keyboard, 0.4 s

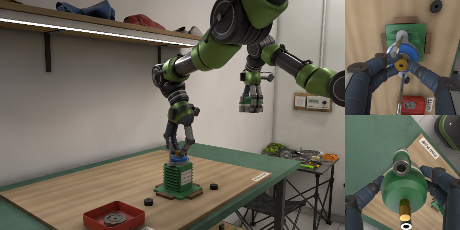R 301 116 1172, 0 100 0, 14 0 -99, 49, tips 0 -33 145, 12 34 146, -12 33 147. L 20 224 916, -5 100 7, 68 8 -73, 9, tips 0 14 144, 12 -12 145, -12 -12 145. Base. Camera 366, 0 12 99, 100 0 0

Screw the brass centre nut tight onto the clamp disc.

R> x15 L> a1 f1 e25 x9 thumb 0 1 0 middle 0 -1 1
